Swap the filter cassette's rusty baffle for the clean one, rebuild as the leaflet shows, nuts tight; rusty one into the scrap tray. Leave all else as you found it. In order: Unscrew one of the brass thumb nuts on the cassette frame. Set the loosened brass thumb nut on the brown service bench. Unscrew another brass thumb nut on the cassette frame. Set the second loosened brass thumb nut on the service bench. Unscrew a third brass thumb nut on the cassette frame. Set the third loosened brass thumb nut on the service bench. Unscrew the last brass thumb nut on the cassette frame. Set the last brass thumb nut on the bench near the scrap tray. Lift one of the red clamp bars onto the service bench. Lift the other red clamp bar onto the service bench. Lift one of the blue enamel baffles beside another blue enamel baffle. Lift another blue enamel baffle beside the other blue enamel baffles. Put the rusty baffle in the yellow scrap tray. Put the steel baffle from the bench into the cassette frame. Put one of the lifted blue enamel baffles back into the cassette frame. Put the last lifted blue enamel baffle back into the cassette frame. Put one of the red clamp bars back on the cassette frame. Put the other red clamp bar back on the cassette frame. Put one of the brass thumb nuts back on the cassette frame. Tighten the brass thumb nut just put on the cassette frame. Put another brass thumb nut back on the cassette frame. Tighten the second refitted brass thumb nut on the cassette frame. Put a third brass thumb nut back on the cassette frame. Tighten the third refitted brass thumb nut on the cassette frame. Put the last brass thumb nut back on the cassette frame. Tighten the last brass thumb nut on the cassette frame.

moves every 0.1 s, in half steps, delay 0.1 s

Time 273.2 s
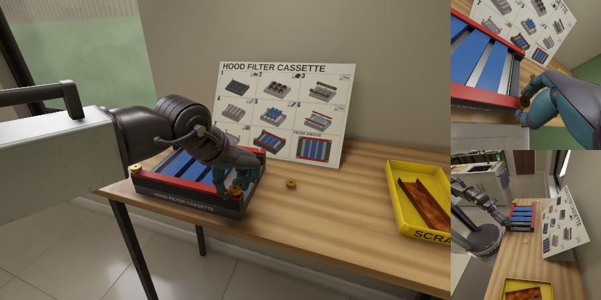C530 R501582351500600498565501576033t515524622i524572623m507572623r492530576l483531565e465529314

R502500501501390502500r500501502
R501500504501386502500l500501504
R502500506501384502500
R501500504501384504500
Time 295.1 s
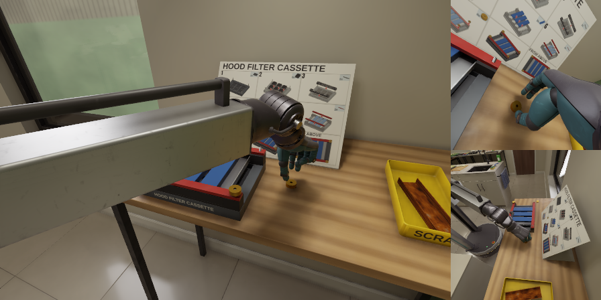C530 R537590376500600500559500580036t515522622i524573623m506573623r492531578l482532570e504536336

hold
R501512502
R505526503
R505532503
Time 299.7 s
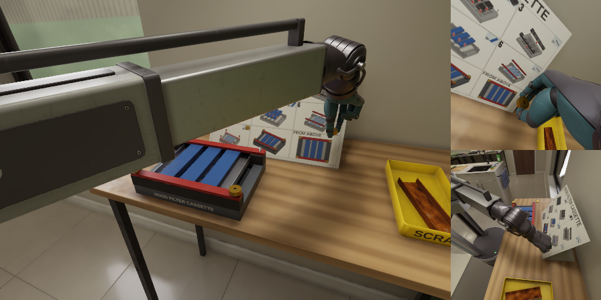C530 R568570393500600500559500581021t515528622i524564623m506563623r492529564l483531557e534520354

R496498501500498500500
R488500503500486500500
R478502504500472500500
R457502503498446501500
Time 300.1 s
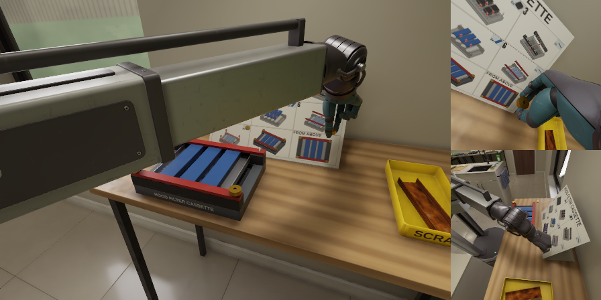C530 R566570394500600500552500585021t515528622i524564623m506563623r492529564l483531557e534520354

R437504504498420501500
R427504507500404500500t501510497i499494499
R422504508500396500500t501512497m500495499
R417504508499394502500i499493498m500495498
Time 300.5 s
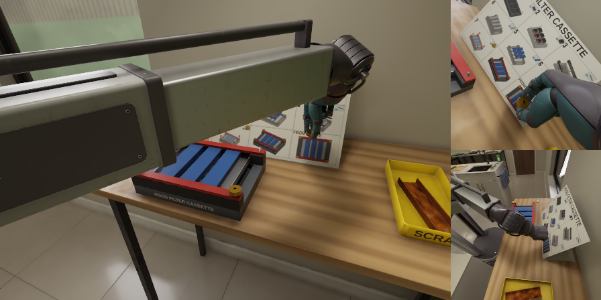C530 R552571394501600500493500600020t515528622i524564623m506563623r492529564l483531557e536520353

R417504508499394502500t501512497i499492499m500494498
R420504509499394502500
R420504509497394503500
R422504508496398501500
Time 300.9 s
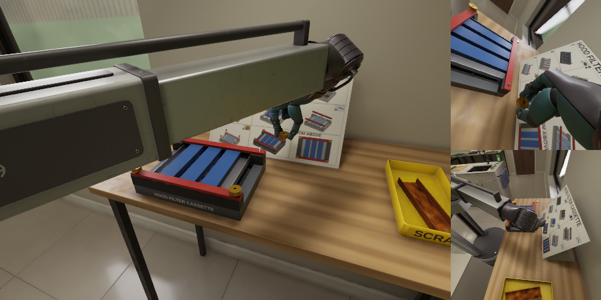C530 R534572396501600501423500564020t515528622i524563623m506563623r492529564l483531557e538521364

R429504506498410501500
R450502505499434502500
R468500504497458503500t502513496
R485500504496480501500
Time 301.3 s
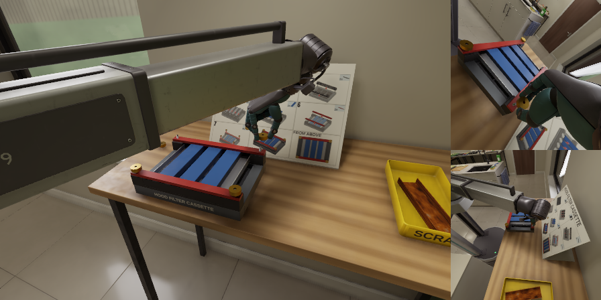C530 R521573397500600501400500510020t514528622i524563623m506563623r492529564l483531557e531522380

Rt502512497i499494499m500496499
Rt501510497i499495499m500497499
hold
hold
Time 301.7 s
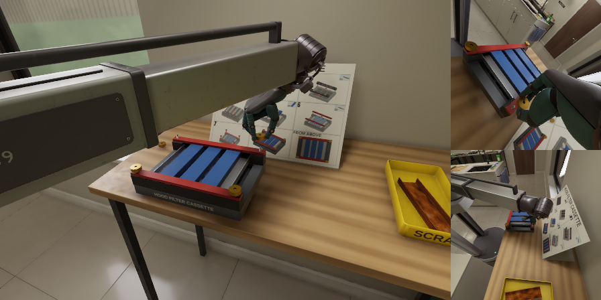C530 R520573397500600500400500504020t515528622i524563623m507563623r492529564l483531557e530522383

hold
R499514498
R501530496
R501532498
R500526500
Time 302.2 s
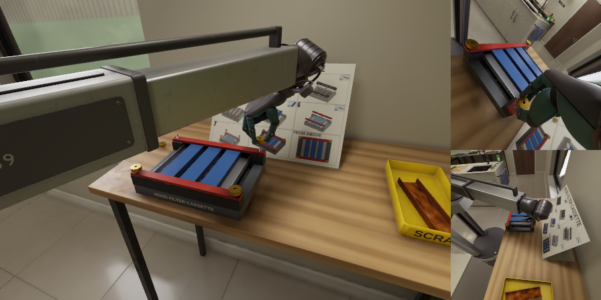C530 R520575397500600500400500504020t514528622i524563623m507563623r492529564l483531557e530525383

hold
hold
hold
R499506502
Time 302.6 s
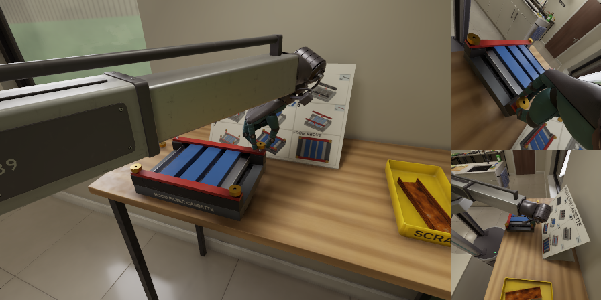C530 R520579397500600500400500504020t514528622i524563623m507563623r492529564l483531557e530528382

R499512502500508500500
R500508500502550499500
R500502500502592499500
R500502500500612500500t503511497m499496498
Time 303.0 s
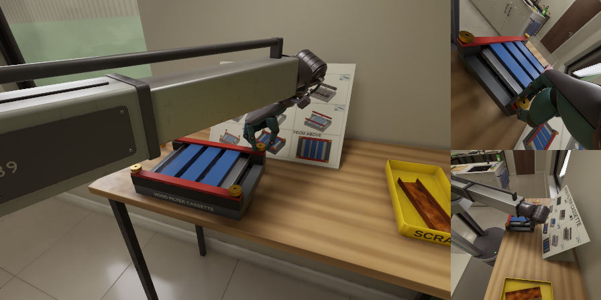C530 R520581397500600500402500520020t514528622i524563623m507563623r492529564l483531557e530529378

R502502499502616499500t504513497i499494499m499495498
R500502500502616499500t504514496
R499502498502616499500
R499502498502618499500
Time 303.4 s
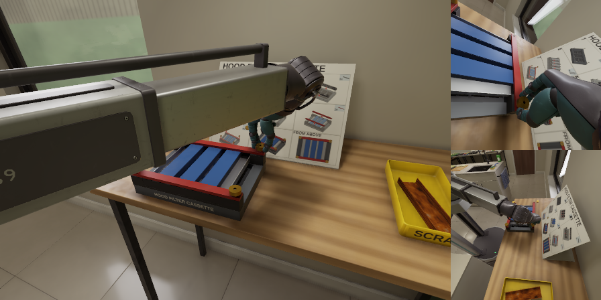C530 R521581397500600499452501588020t514528622i524563623m506563623r492529564l483531557e518529359

R499502498502616499500i498493498
R498500499503610497500
R498500499501606498500
R498500501501606498500
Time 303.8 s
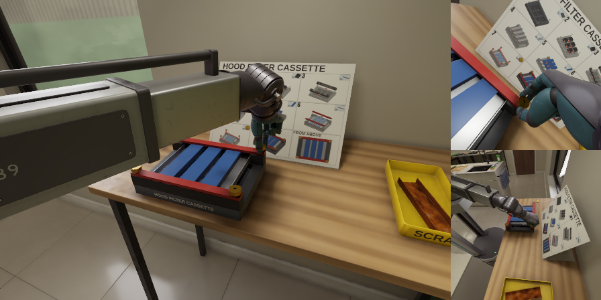C530 R521581396499600499536501593020t515529622i524565623m506563623r492529564l483531557e497529352

R497500503501604498500t502511497i499490498m500493498
R497500503499608498500
R499500502499612498500
R499500502499616498500
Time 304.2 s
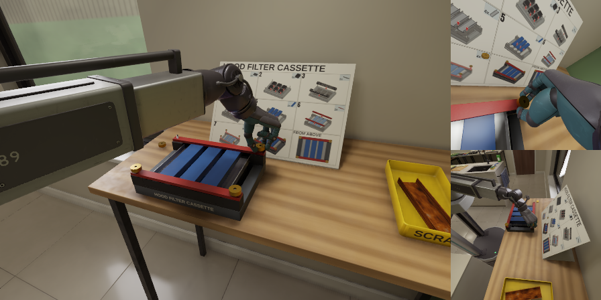C530 R521581396499600500588501547020t515530622i524565623m506564623r492529564l483531557e482529362

R499500502500616500500
R499500502500616500500
R501502502498618501500
R501502502498618501500
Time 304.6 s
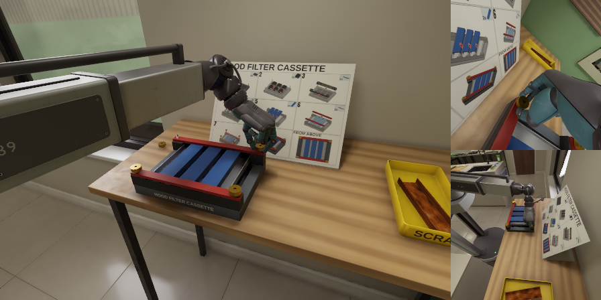C530 R521581396500600502588501452020t515529622i524564623m506563623r492529564l483531557e481529384

R501502502498618501500i498493498m500495498
R501500502497586503500t501506498i499497499m500498499
R501500502497536503500t500501500i500501500m500501500r500500501
R500502500498478501500t500499500r500500501
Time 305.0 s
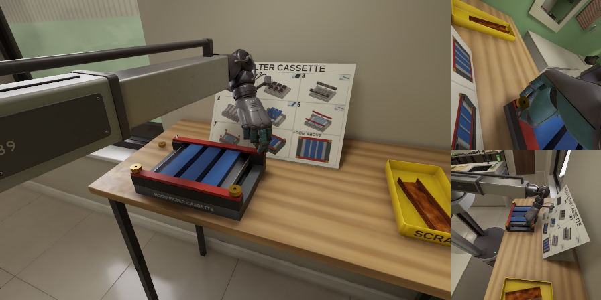C530 R520581396500600501528500404020t514529622i524564623m506563623r492529564l483531557e495529401

R500500500500424500500i500501500r500500499
R500500500500394500500t501499500m500501500r500500499
R498500501499386498500t500498500i500501500m500502500
R501498502499384498500t500495500i500505500m500506500r500500501l500500501
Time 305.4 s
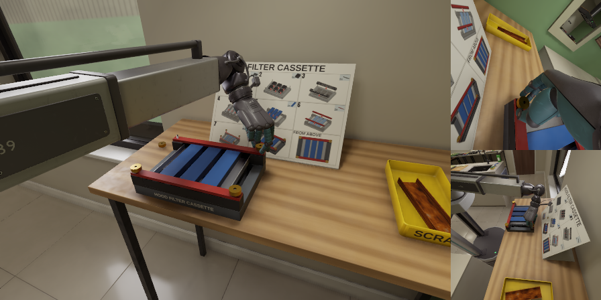C530 R521581396499600500567501426024t515527622i524566623m506565623r493529565l483531557e486529393

R500498500499384498500t500494499i500506500m500507499r499501506l500500506
R500500500499384498500t500497500l500500505
R500500500502386499500t500501500i500502500l500501509
R500500500502388499500t500502500r500501503l500501505
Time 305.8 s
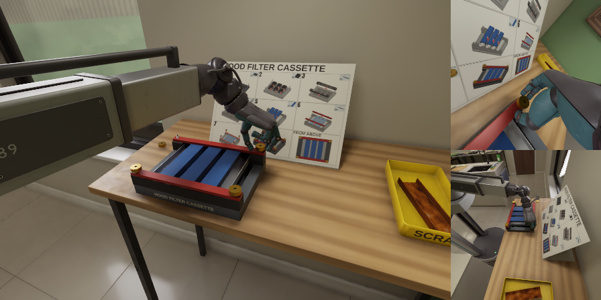C530 R521581396499600499600501506035t515522622i524571623m506571623r492529569l483531561e480529371

R502500499502392499500r500501503
R502500501502394499500r500501503l500501502
R502498501502396499500r499501503l500501502
R502498501502396501500r499501503l500501502
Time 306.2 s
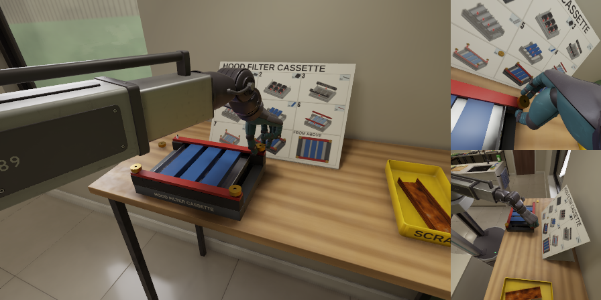C530 R521582396500600498562501578034t515523622i524572623m506572622r492531574l482532566e490529354

R503500503501390502500l500501502
R503500503501386502500r500500502l500500502
R501500504501384502500
R499500504499384502500
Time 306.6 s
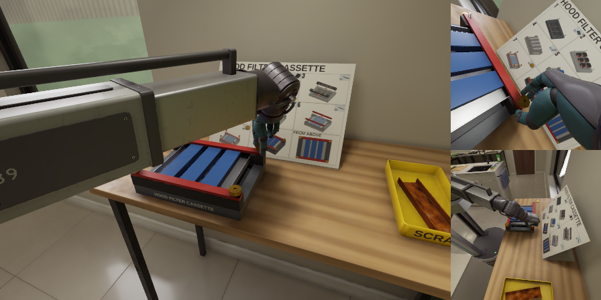C530 R521581396501600499484501599034t515523622i524572623m506572622r491532577l482533568e510529353

R501500502499384502500l500500502
R499500502499384502500t500503500i500497500m500499500
R499500502497384503500t500505500i500495500m500495500
R501498504497398503500t500505500i500495500m500492500
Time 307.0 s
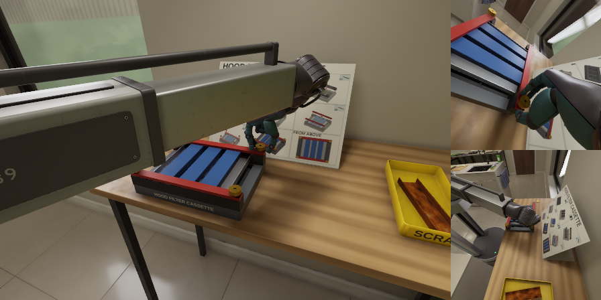C530 R521581396502600501413501550033t515524622i524571623m506572622r491531578l482532570e527529369

R499498504497442503500t500505500i500494500m500496500
Rt500504500i500495500m500496500
Rt500501500i499500500m500502500
Rt500504498i499498499m500498499r500500499
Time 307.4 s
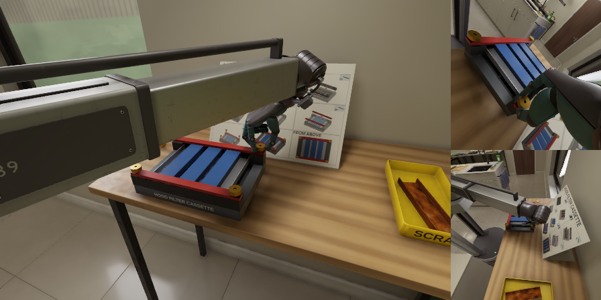C530 R521581396500600500400500505023t515529622i524565623m506567623r491531578l482532570e530529382

R500500500500514500500t501509497i499495499m500496499r500499496l501500498
R500500500500558500500t501512496i499493498m500493498l502499496
R501498502500598500500r500499496
R500498500502614499500t502511497i499493499r500499496l502499496
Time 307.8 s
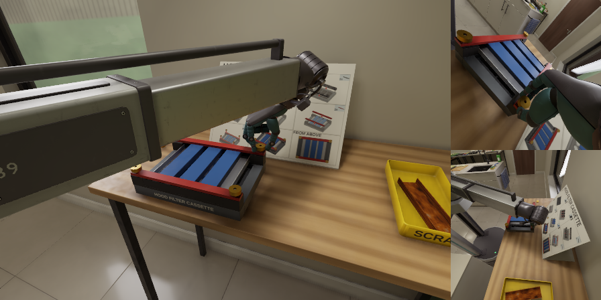C530 R521581396500600499403500524021t515530621i524565623m506566623r491531576l482532568e530529377

R500498500502616499500r500499496l501499496
R500498500502616499500r500499496l501499496
R500498500504616499500r500499496l501499496
R500498500503616497500r500499496l501500497
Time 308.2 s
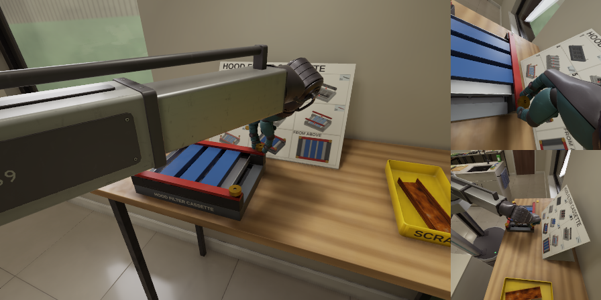C530 R521581396499600499456501590020t515530622i524565623m506566623r492530572l483530563e518529358

R500498500501616498500r500499496
R500496500501610498500r500499496l500501498
R500496500501606498500
R498496501501604498500r500500496l500501498
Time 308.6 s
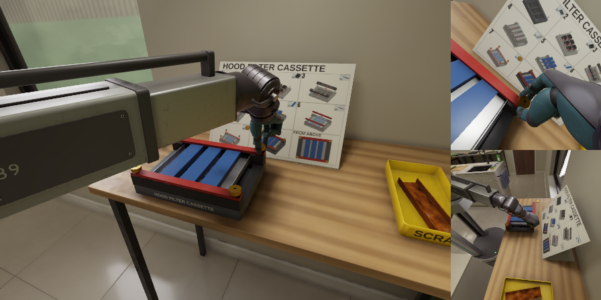C530 R521582396499600499541501591020t515530622i524565623m506566623r492528568l484530559e496529352

R498496501501606498500
R499496502499608498500
R499496502499612498500r500500497
R499496502499616498500
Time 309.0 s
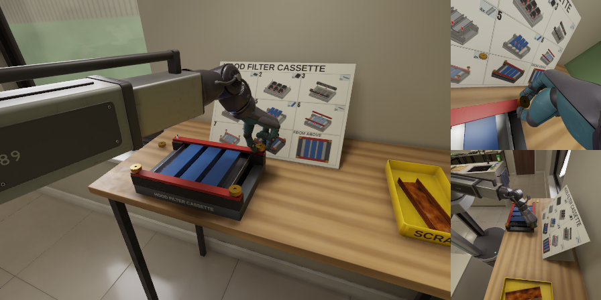C530 R520582396498600500594502533020t515530622i524565623m506566623r492528565l483531557e481529363

R500496500498616499500
R500496500498616499500
R498496501498616501500
R498496501498616501500
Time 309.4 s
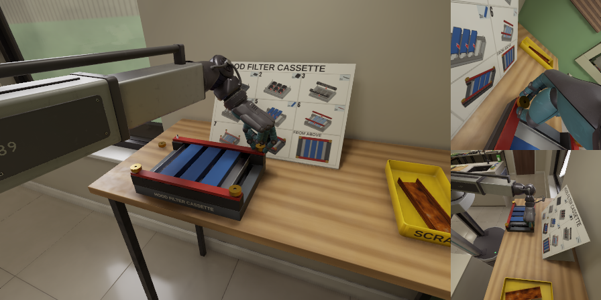C530 R520582396500600501586501448020t515530622i524564623m506565623r492528564l483531556e482529386

R498496501499612502500t501510497i499494499m500496499
R498496501499576502500t500504499i499498500m500498500r500500499
R498496501498526501500t499500500i500501500m500501500r500500501
R498496501498466501500t500499500r499500500
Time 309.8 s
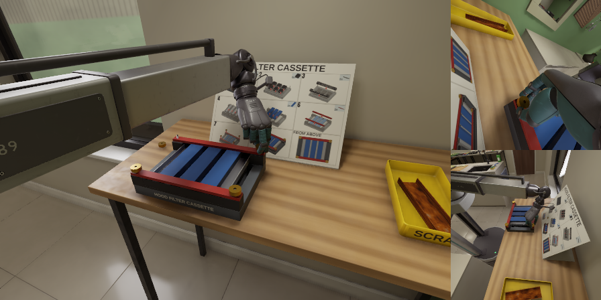C530 R520581396500600500526500403020t515530622i524565623m506565623r492528564l483531556e496529401

R498496501500412500500i500501500m500501500r500500499
R500498500500388500500t500499500i500501500m500501500r500500499
R500498500499384498500t500498500i500502500m500503500
R500498500499382498500t500495500i499506500m500506500r500500502l500500502
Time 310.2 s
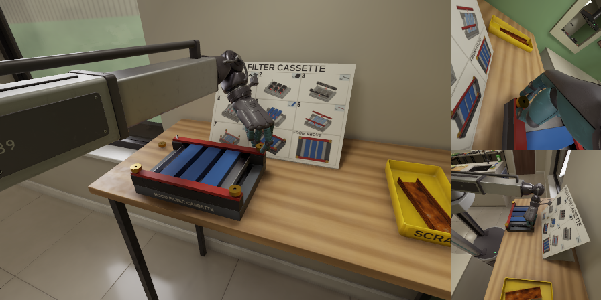C530 R520581396499600500570501428024t515528622i525567623m506567623r492528565l483531556e486529392

R498500501499380498500t500496500i499506499m500504500r500500503l499500505
R498500501501382498500i499504499r499502509l499500510
R500498500501382498500i500501500l500500506
R502498501501386498500i500499500r500501505l500501508
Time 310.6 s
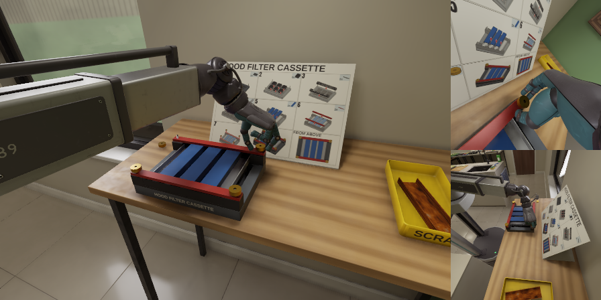C530 R520581396498600499600502509033t515524622i524572623m506571623r492528569l482531561e480529370

R502500501501390498500r500501503l500501506
R502500499501394498500r500501503
R504498499501394498500
R504498501502392499500r500501502l500501502
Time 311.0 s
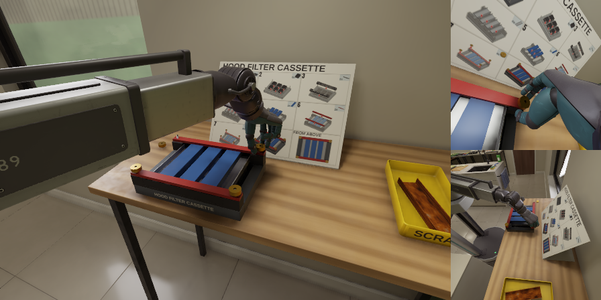C530 R520581396499600498560502580033t515524622i524571623m506571623r492530576l482532569e490529354

R503500503502388499500
R503500503502384499500
R503500503501384502500
R501500504501384502500
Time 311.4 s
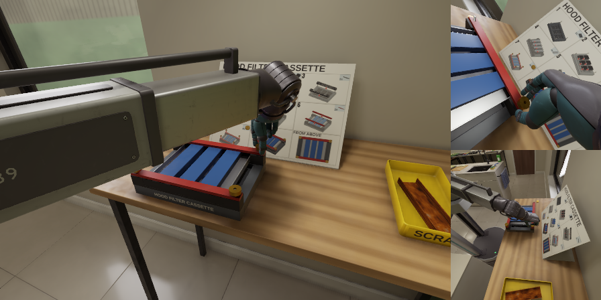C530 R520581396501600499480501598033t515524622i524571623m506571623r492531578l482532570e511529354

R501500502500382500500
R501502502500384500500t500504500i500497500m500497500
R501502504498382501500t500506500i500496500m500495500
R501500504498406501500i500495500
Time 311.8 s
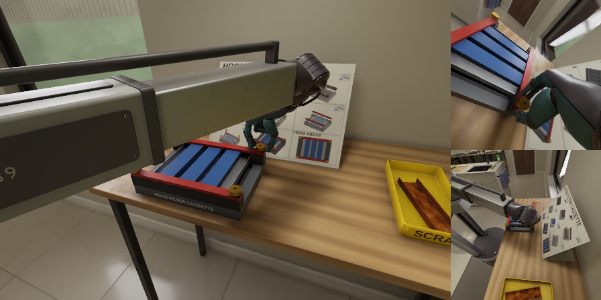C530 R520581396501600500411500546032t515524622i524571623m506571623r492532578l482532570e528529370

R501498504498452501500t499500500i500495500m500495500
R499500502t500500499i500495500m500495500
R499500502500498500500t500503499i500499500m501500500
Rt501508498i500498499m500499499r500499498l501500499
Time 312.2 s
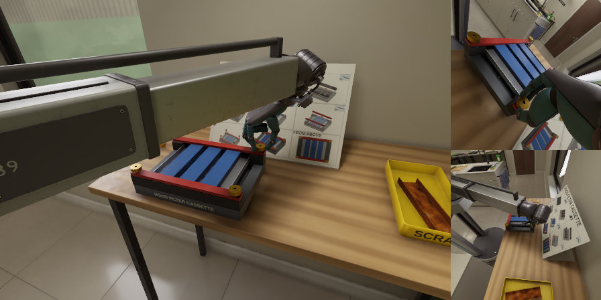C530 R521581396500600500400500505024t515527622i524566623m506565623r492532578l482532570e530529382

R500502500500522500500t501511497i499498499m500498498r500499496l501499496
R500502500500568500500t500507498m500498499l502499496
R498500501502602499500t501508498i499496499m500497499r500499496l502499496
R498500501502614499500t502509498r500499496l501499496
